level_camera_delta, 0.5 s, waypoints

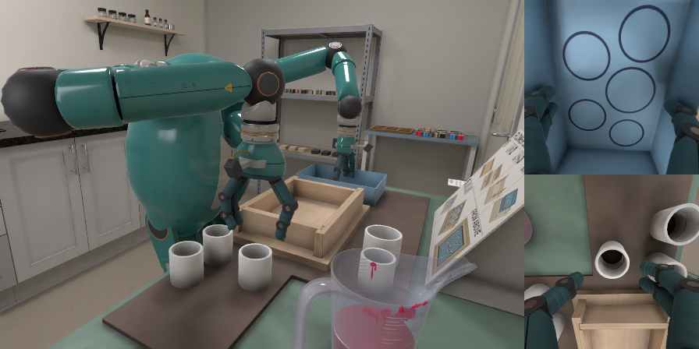R -2 242 512, 0 100 0, -88 0 47, 71, tips 0 -45 145, 12 43 146, -12 43 146. L 274 313 1027, 0 100 0, -50 0 -87, 126, tips 0 76 143, 12 -77 144, -12 -77 144. Base. Camera 1214, 1 28 96, 100 -3 0

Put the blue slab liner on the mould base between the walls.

R500500500500500500501t500500500i500500500m500500500 L500471500500500500500t500528482i500477486m500477486
